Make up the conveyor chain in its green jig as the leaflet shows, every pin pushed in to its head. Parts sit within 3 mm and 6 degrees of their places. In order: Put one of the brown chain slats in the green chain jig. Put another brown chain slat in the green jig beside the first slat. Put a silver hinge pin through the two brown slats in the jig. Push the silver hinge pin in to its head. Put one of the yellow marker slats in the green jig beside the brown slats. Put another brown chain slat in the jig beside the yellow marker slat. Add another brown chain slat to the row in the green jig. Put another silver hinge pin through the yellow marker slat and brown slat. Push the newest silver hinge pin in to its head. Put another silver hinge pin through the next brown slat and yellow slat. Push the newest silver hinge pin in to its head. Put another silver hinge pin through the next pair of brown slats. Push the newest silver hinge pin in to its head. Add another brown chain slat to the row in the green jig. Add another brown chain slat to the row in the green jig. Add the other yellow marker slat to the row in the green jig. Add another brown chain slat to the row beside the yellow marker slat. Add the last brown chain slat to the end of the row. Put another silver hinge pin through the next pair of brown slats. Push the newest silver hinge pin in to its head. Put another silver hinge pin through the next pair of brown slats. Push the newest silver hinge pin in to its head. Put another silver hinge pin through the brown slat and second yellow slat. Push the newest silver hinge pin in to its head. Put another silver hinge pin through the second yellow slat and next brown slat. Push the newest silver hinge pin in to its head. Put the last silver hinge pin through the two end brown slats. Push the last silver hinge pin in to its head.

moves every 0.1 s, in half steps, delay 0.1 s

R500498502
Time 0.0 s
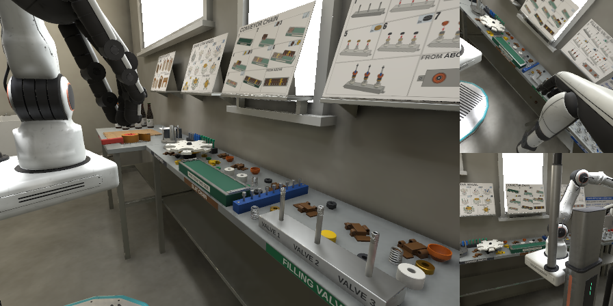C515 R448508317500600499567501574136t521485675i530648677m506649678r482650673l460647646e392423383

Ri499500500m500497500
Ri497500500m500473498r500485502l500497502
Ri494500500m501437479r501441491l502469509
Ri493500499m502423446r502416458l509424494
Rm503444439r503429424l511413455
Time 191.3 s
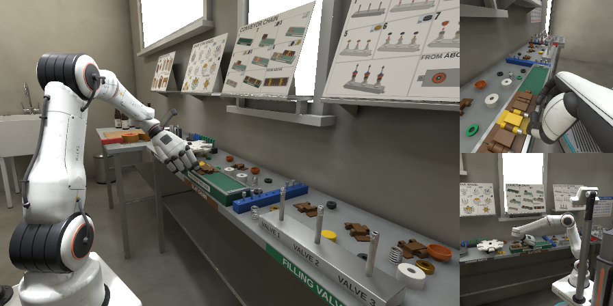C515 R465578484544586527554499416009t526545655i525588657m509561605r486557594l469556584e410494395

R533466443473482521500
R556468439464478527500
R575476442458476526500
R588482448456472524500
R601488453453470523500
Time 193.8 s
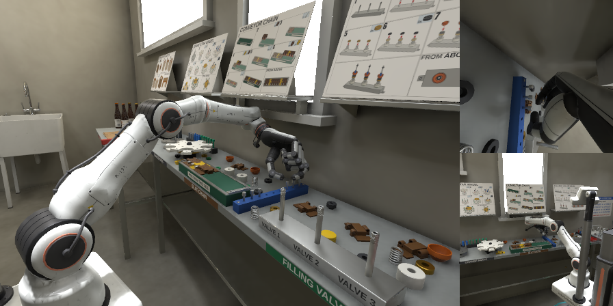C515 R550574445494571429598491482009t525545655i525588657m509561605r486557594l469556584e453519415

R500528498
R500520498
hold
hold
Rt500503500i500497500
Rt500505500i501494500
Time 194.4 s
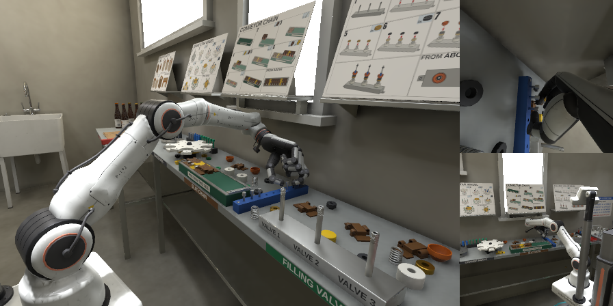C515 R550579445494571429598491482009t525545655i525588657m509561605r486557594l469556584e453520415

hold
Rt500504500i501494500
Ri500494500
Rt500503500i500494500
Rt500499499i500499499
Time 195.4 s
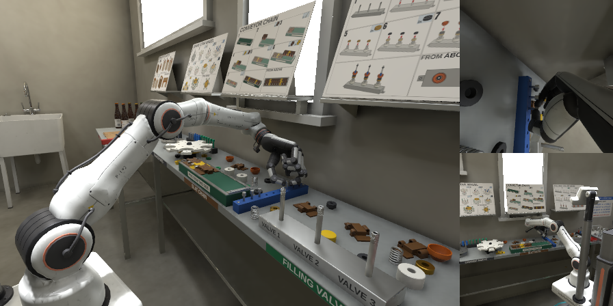C515 R550579445494571430598491482000t524551654i526578656m509562602r486557590l470556581e453520415

Rm500500496r500500496l501501497
Rm500500496r500501496l500501497
Rt501508497m500500496r500501496l500501497
R500496498
R500480498m500500496r499501496l500501497
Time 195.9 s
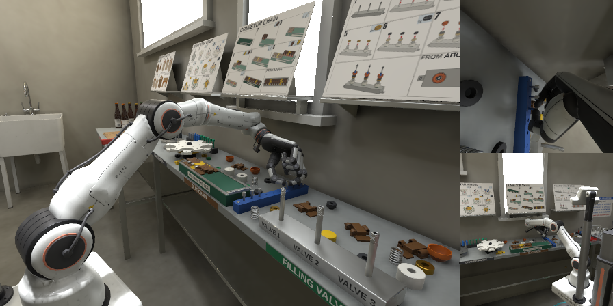C515 R550579445494571429598491482000t524551654i526578656m509562595r486558585l470558576e453520415

R498464498
R492460499500498498500m500501497r499501497l500501497
R484468499499494496500
R461472497503488491500m500502498r500502499l500500499
R436472495505484485500
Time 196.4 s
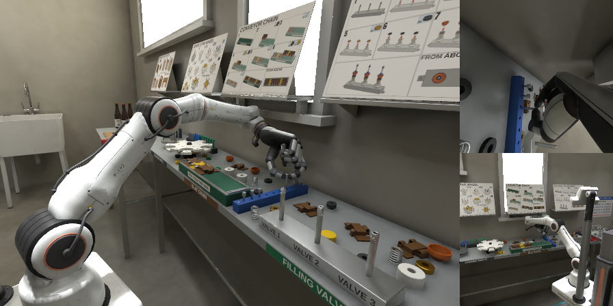C515 R549572445496571429598490484000t524552654i526578656m509563590r486559580l469559572e451517413

R408472496513488481500
R392472501523494480500
R381472507533504480500
R374476512542516482500
R375482516548526485500
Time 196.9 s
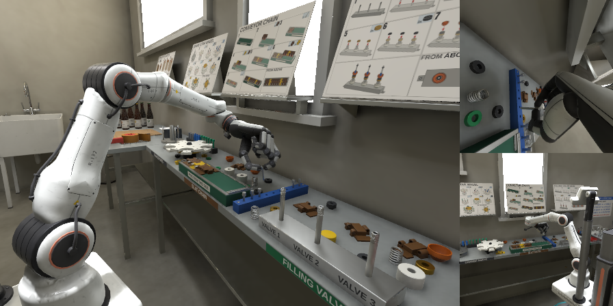C515 R525565446515580442596474489000t524552654i526578656m509564589r486560580l469559572e429497396

R378486520552532487500
R382492521554536486500
R386498522554536486500
R395502525554536484500
R399506528552534483500
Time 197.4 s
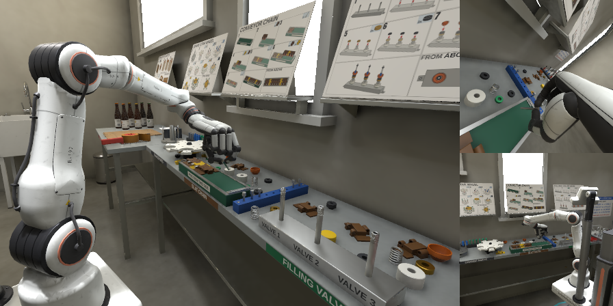C515 R493563454520596482583474451000t524552654i526578656m509564589r486560580l469559572e415491381

R406514529549532481500
R414518532547530479500
R421526536545528478500
R430530539541524477500
R442538541536522475500
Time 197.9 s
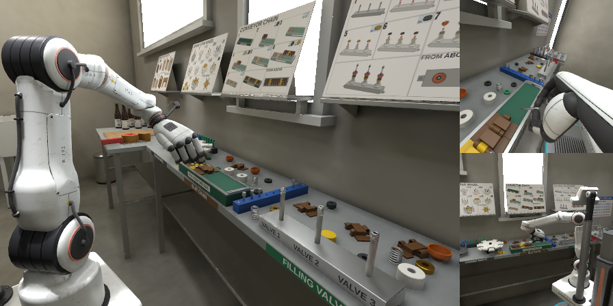C515 R469567465541589518561488421000t524552654i526578656m509564589r486560580l469559572e410489376

R457542542531518478500
R474544539523514482500
R488540535516510487500
R498530525509506492500
R507520515506502497500
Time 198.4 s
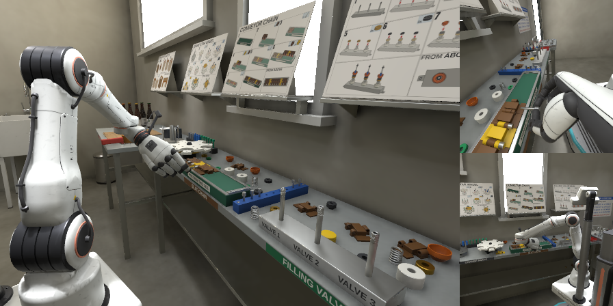C515 R460577476562572531546499411000t524552654i526578656m509564589r486560580l469559572e407492389

R507510507
hold
hold
hold
hold
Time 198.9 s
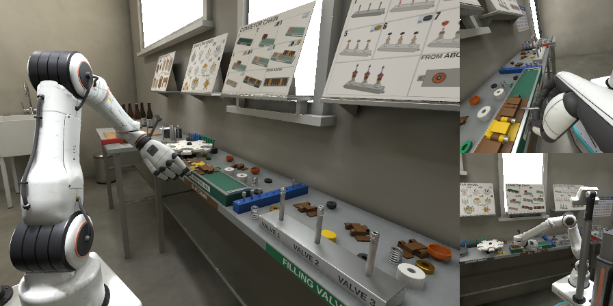C515 R461580478563570532545500411000t524552654i526578656m509564589r486560580l469559572e407493392

R504498499500502502500
R509498503
R511498504498502500500
R511498502
R508498501
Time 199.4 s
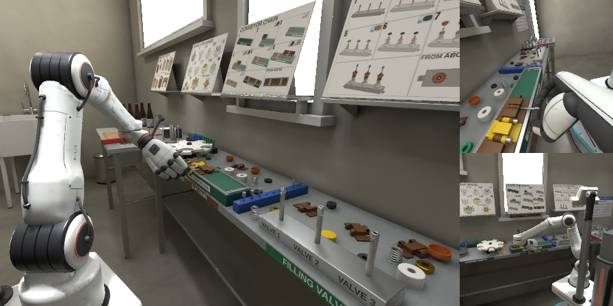C515 R463580479563571531544500410000t524552654i526578656m509564589r486560580l469559572e408494394

R506498501502500500500
R504498501
R504500501
R504498499
R504498499
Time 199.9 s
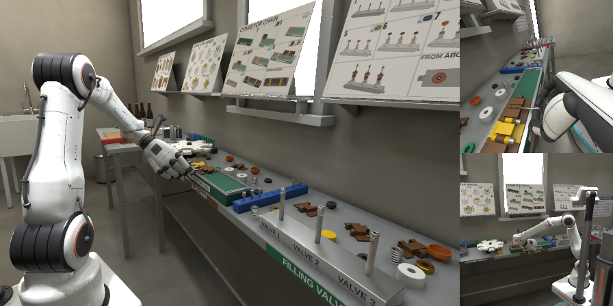C515 R464580480563571531544500410000t524552654i526578656m509564589r486560580l469559572e408494394

R504498501498500502500
R506498501
R506496501
R507496503500500502500
R507498503
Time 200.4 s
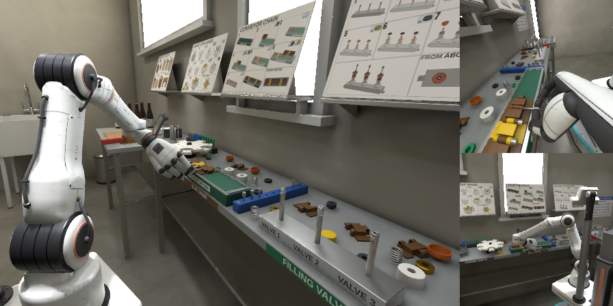C515 R465580481563572530544500410000t524552654i526578656m509564589r486560580l469559572e408494395

R509498503
R508500501
R508500501
hold
R502498500
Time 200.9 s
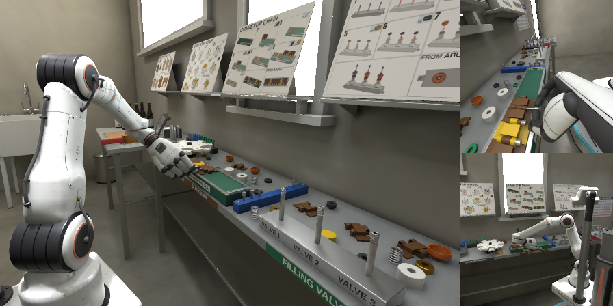C515 R467580482562572530544500410000t524552654i526578656m509564589r486560580l469559572e409495396

hold
hold
Rt501506498i501494498
R502498500t501503499i501498499
Rt500499500i500500499
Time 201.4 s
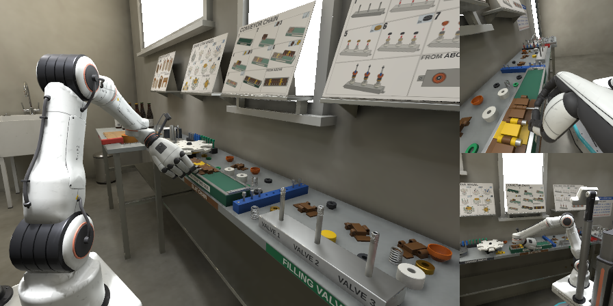C515 R467580482562572530544500410000t524551654i526578657m509564589r486560580l469559572e409495396

Ri500501500
Rt500498500i500501500
R499498496t500498500i500502500
R495498493t500495500i499505499m500500501r500500501l500500501
R488500488t500495500i499508500m500499507r500498506l500499502
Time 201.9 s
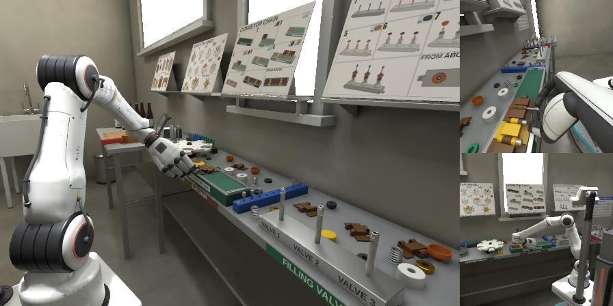C515 R467580482562572530544500410002t524549654i526581656m509564589r486560580l469559572e409495396

R476498482t500497500i499506500m500497510r500498505l501497507
R472498481m500498511r500498509l501498505
R479496487m500500508r500499507l501498507
Rm500501506r500499507l501499506
Rr500500503l501499505
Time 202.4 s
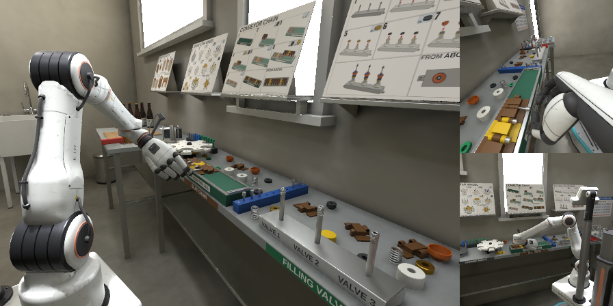C515 R462580479562572530544500410008t524545654i525588656m509562602r486558590l469556580e408494393

R502500498m499500503r500500502
Rr500500501
Rl500500501
R502498498
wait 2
R508498488495494509500
R515498481489488520500
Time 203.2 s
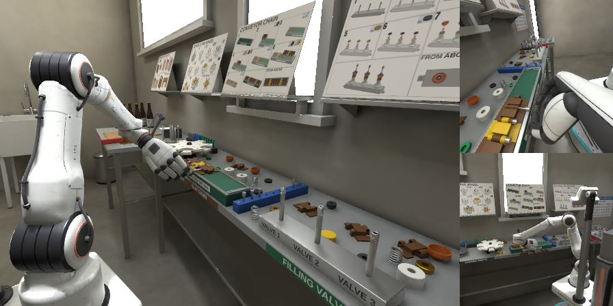C515 R462580479562572530544500410008t524545654i525588656m508562605r486557593l469555585e408494393

R519498480488486524500
R518498487489488520500
R518498497494492511500
R517498503
R514498508
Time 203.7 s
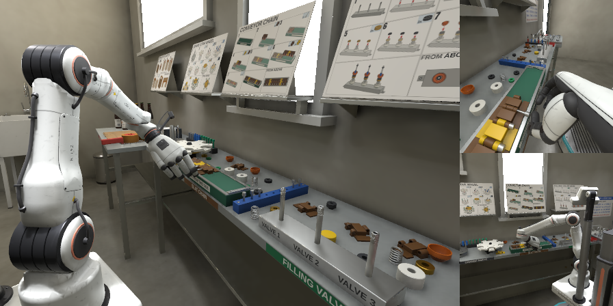C515 R465580475546584529553500415008t524545654i525588656m508562605r486557593l469555585e410491386

R514496508500500500500
R516494507
R518496509t504499502
R520496511
R513500506t501500501
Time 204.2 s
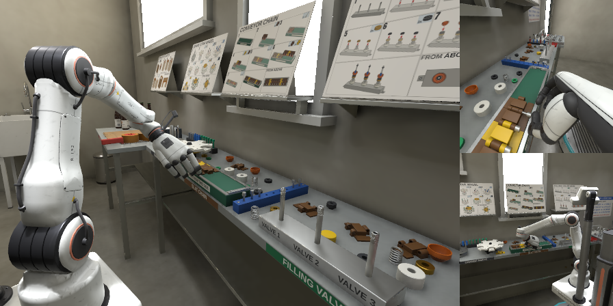C515 R469580477546584529553500415008t524545654i525588656m508562605r486557593l469555585e411492388

R511498504
R509498503t499500500
hold
hold
Rt503499500
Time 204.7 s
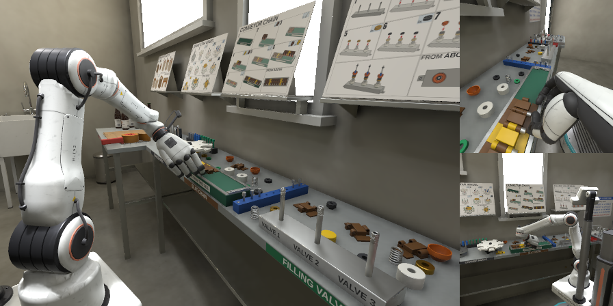C515 R471580479546584529553500415008t522546654i525588656m508562605r486557593l469555585e411492389

hold
R504498501t503499501
R502498498
R490496492t504499501
R483494487t504499501
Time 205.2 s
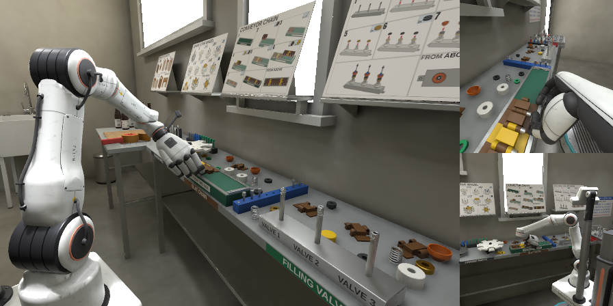C515 R471580479546584529553500415008t524545654i525588656m508562605r486557594l469555585e411492389

R486494490t501500500
Rt499500500
Rt498501500
hold
R503496493t499496500i499504500
R507484481t499490501i499510500
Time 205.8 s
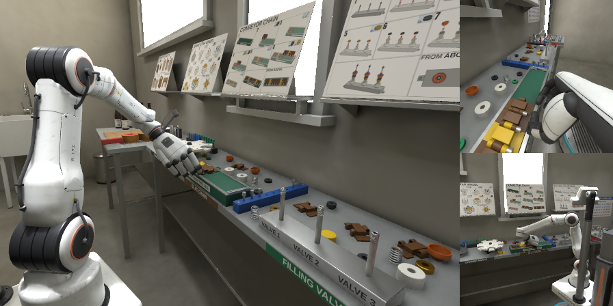C515 R469579477546584529553500415008t525545655i525588656m508562605r486557593l469555585e411492388

R520470466500502502500t498487502i498512500
R545458447499502506500
R571456432499502508500t499495500
R594458424499504506500t500499498i500501500
R605466426499504506500
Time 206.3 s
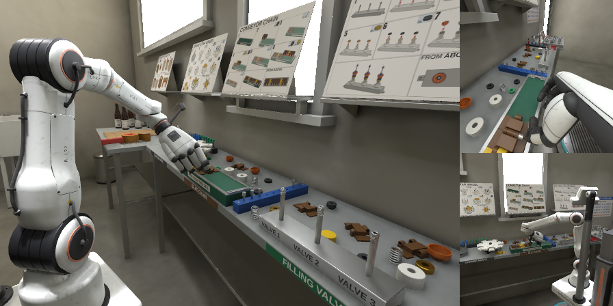C515 R478571467543586528552502415028t523532656i523601656m508562606r486557594l469555585e411489377

R613474429497504507500
R618480430497506507500
R620488432499506504500
R621496436499506504500
R623506437496508503500
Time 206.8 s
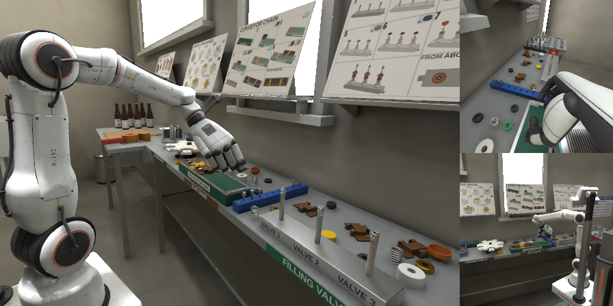C515 R508565448537589526549505413028t523532654i523601656m508562606r486557594l469555585e412489370

R624514441494508503500
R622526446494508503500
R619538448496508501500
R610550456494508499500
R597556462494508499500
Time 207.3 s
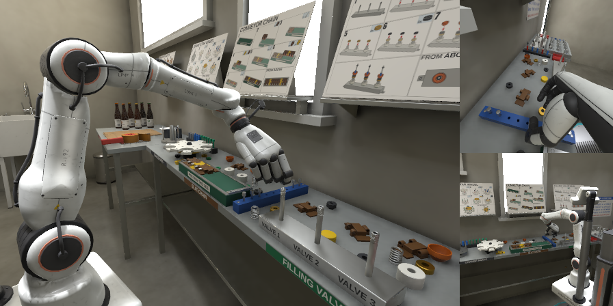C515 R541571432533592521544505410028t523532654i523601656m508562606r486557594l469555585e425491378

R577556474494506499500
R558548482495504497500
R537536489497504496500
R521522494
R509510496
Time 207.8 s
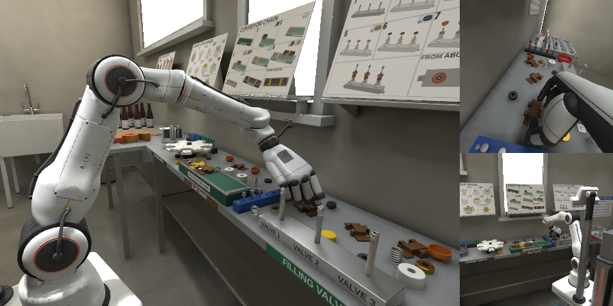C515 R560584425533593515539501408028t523532654i523601656m508562606r486557594l469555585e440497386

hold
R498500500498500498500
hold
hold
hold
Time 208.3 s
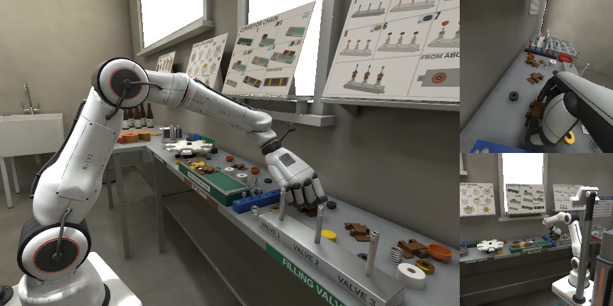C515 R561586425534593514539500408028t523532654i523601656m508562606r486557594l469555585e441498387

hold
R498498498
R496496501
hold
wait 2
R499504494
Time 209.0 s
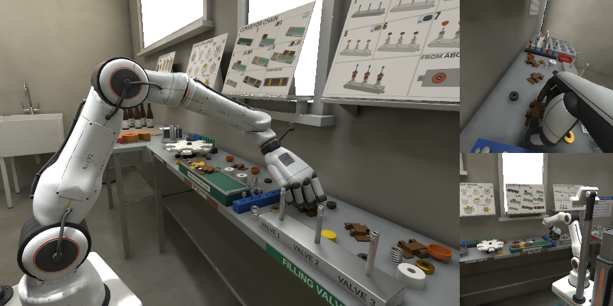C515 R561585425535593514539500408028t523532654i523601656m508562606r486557594l469555585e441498387

R499510492
R499518492
R499522496
R498516498
hold
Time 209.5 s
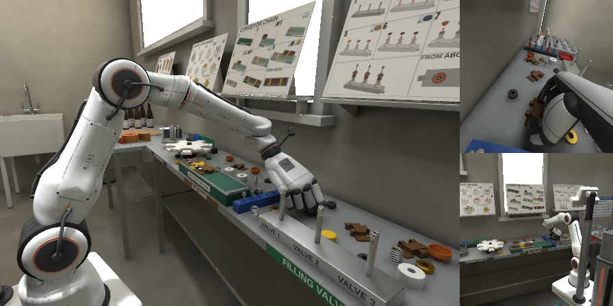C515 R561590424534593514539500408028t523532654i523601656m508562606r486557594l469555585e441498387

hold
hold
Rt501505500i500497500
Rt501508500i501495500
Rt501507500
Ri500495500
